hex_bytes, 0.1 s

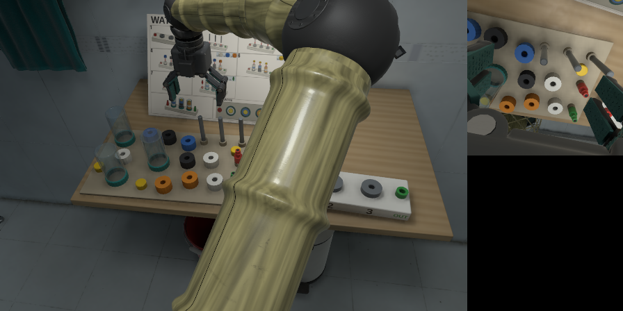R -124 555 751, -1 100 -1, 97 0 -23, 112. Base. Camera 722, -4 72 70, 100 6 0

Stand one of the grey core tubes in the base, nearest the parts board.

8008008008008008005BA800800800
